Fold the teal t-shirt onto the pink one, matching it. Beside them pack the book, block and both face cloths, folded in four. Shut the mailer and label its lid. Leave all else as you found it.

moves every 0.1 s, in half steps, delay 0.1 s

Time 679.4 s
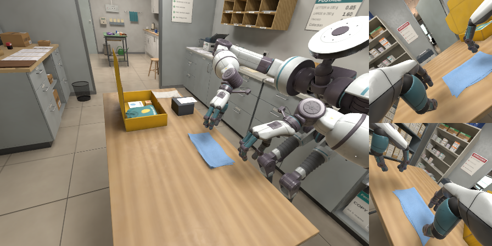C531 R545609433487598485442480421054t521521653i530595655m506595655e570540576 L573608378475596492593527526041t521472653i530411654m505411654e698580313

R491500479504472496500t500499500i500501500m500501500 L503494490504502498500
R493500478504474498500t500496500i500504500m500504500 L502494492t500502500i500498500
R495504478504474500500t500499500i500501500m500501500 L506498494502502500500m500499500
R495504476504474500500t500496500i500504500m500504500 L506496494502502500500m500499500
R493506476504474498500t500499500i500501500m500501500 L504496492t501502500i500499500m500498500
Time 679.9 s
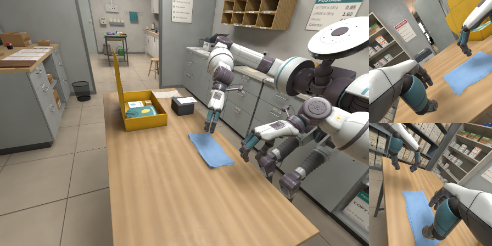C531 R543609427493599488464486408062t521517653i530599655m506599655e569536570 L574606375477597495594524525046t521475653i530409654m505409654e701578312

R495508474504474498500t500495500i500504500m500504500 L504498494502502502500
R495510474504474500500t500498500i500501500m500501500 L504498496i500499500
R497512474504474500500t500496500i500504500m500504500 L504498496502502500500t500501500i500499500
R497512476504474498500t500499500i500501500m500501500 L504496496t500502500i500498500m500499500
R497514478504476498500t500496500i500504500m500504500 L504496496502502500500
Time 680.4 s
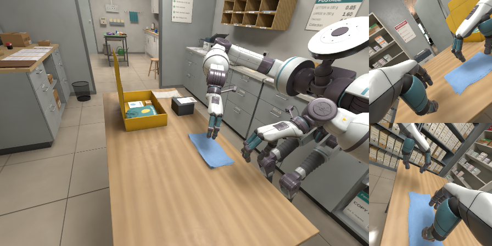C531 R542611421496599490486490402068t521514653i530602655m506602655e565539561 L575606374476597497594524524049t522477653i530408654m505407655e704578311

R497514478504476500500t500499500i500501500m500501500 L504498496m500498500
R497514480506474500500t500496500i500504500m500504500 L506498496504500500500t500501500i500499500
R499512482506474498500t500499500i500501500m500501500 L506498498504502500500t500501500i500499500
R499512484504474498500t500495500i500504500m500504500 L504498498t500501500
R499514488504474500500t500498500i500501500m500501500 L502500498502502502500t500502500i500499500m500499500
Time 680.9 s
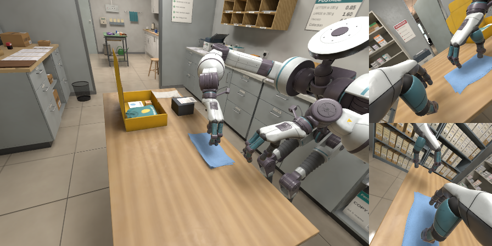C531 R542615415499600494510494401077t521510653i530607655m506607655e561547552 L576605373476597499594524523053t521478653i530406654m505405655e707577311

R498516492504474500500t500496500i500504500m500504500 L504500498i500499500
R498514494504476498500t500493500i500506500m500507500
R500516496504486498500t500490500i500509500m500510500 L504500500502500500500
R500516498t500489500i500510500m500510500 L504500500
R500518500t501490500i500509500m500510500 L504500500502502500500
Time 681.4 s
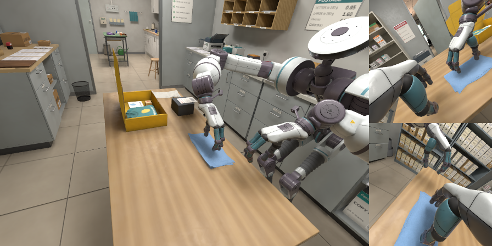C531 R542619413501600498533498405090t521503653i530613655m506614655e559553544 L577605373475597501594524522056t521480653i530404654m505404655e709577311

R500518500t501490499i500507500m500510500 L504500500
R500520500t500493499i500507499m500508500e498516498
R500522500i500505499 L502500500
R500522500 L502500500502500500500
R500520500 L504500500
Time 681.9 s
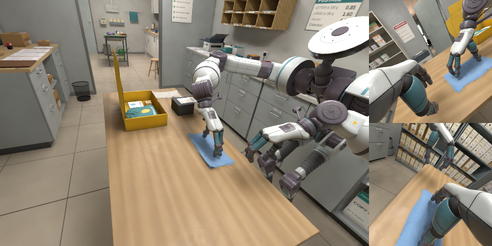C531 R542624413501600499533498406119t521487652i530629654m505629655e559556544 L578605373475597502595524522056t521480653i530404654m505404655e711577311

R500512500
hold
hold
R498502502500512500500
R494502502500524500500t501500500
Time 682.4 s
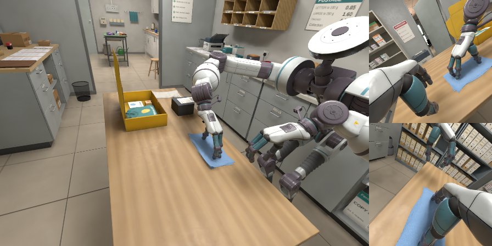C531 R542627413501600498533498406119t521486652i530628654m505630655e558557544 L579605373475597503594524522056t521480653i530404654m505404655e711577311

R492502504500528500500t501500500m500500499
R494502504500528500500
R494500504500528500500
R494500504500528500500
R494502504500528502500
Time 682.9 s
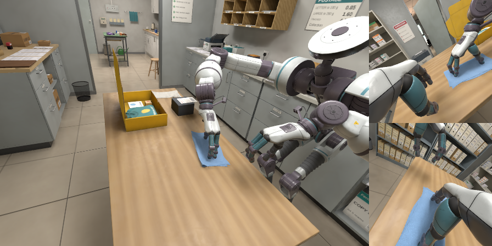C531 R540627413501600498509498400119t521486652i530628654m506630654e560551547 L579605373475597503595524522056t521480653i530404654m505404655e711577311

R494500504500528502500e506470506
R494500504498528500500m500500501
R494500504498528500500
R494500504500528500500
R496502502500528502500e504482500
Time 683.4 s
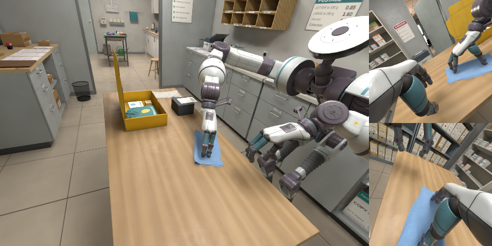C531 R538627414500600498482498402119t521486652i530628654m506631654e561542549 L579605373475597503595524522056t521480653i530404654m505404655e711577311

R494500504500528502500e500506506
R494502506500528500500
R494502506500530500500
R496502504500528500500
R496502502500528502500
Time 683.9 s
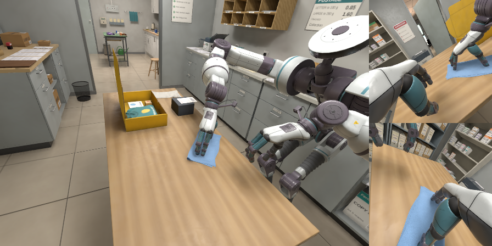C531 R536627416500600498456498410119t521486652i530628654m506631655e562539549 L579605373475597503595524522056t521480653i530404654m505404655e712576311

R494502504500528502500
R496500504500528500500
R494502506500528500500e498504492
R494502506500528500500t501501500
R496500504500528500500e494522494
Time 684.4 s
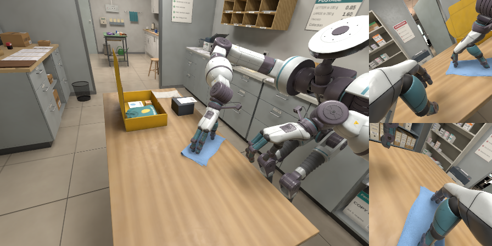C531 R535627417499600498434498425119t521486652i530628654m506631655e562538547 L579605373475597503594524522056t521480653i530404654m505404655e711576311

R496502504500528502500m499499500e492532494
R496502506500530502500
R496500506502528500500e497504486
R496502504502528500500
R496502504500528500500m501500500
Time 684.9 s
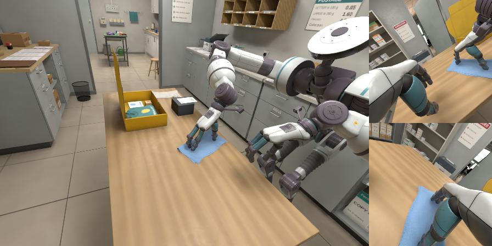C531 R534627418499600499417498445119t522486651i530628654m505630655e561542546 L579605373475597503595524522056t521480653i530404654m505404655e711577311

R498502504500526500500 L500502500
R498502504502516502500
R498500502502506502500
hold
hold
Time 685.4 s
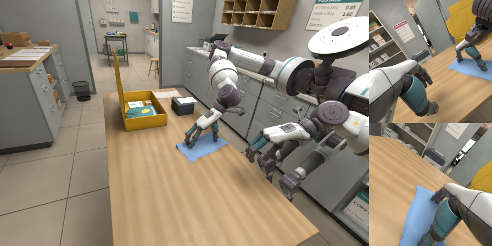C531 R533627419498600499408498461119t522486651i530628654m506630654e560541542 L579605373475597503594524522056t521480653i530404654m505404655e711577311

hold
Rt500500499
hold
Rt499501499
Rt499500501
hold
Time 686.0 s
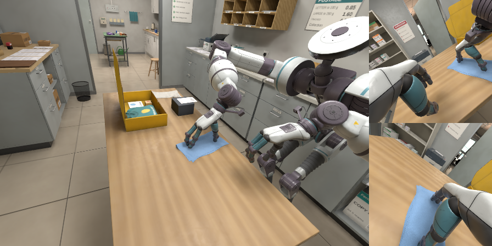C531 R533627419498600500408498461119t522487651i530628654m506630654e560541542 L579605373475597503595524522056t521480653i530404654m505404655e711577311

hold
Rt501500500
Rt501500500
R500502500
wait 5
Rt501500500
Rt501501500
hold
hold
Rt501502500
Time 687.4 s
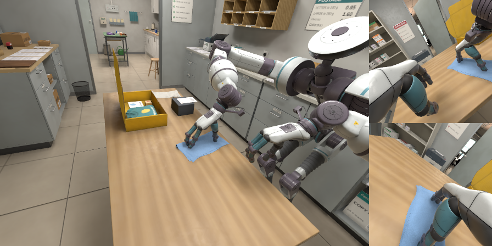C531 R533627419498600500408498461119t522487651i530628654m506630654e560541542 L579605373475597503594524522056t521480653i530404654m505404655e711577311

Rt501503500
Rt501505501
hold
R500498500t500506501i500499500m500497500
R502488500498498502500t500503501i500501500m500499500 L500500502
R502478502496496504500t500503501i500501500m500498500 L500502504502500502500
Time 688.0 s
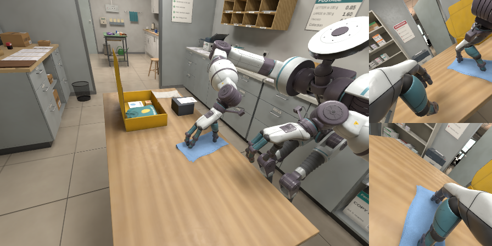C531 R533627419498600500408498461116t522491652i530627655m506630654e560541542 L579605373475597503594524522056t521480653i530404654m505404655e711577311

R504474504496496504500t499497501i500503499m499500500e503498516 L500502508
R506476504496498504500i499500500m500498500 L499500510
R504482504496498504500t499497500i499500500m500499500 L497500512500500502500
R506486506496496504500t500502500i500497500m500498500 L495504514502502502500
R509492513494494504500t500503501i501500500m500499500 L495506520502502502500
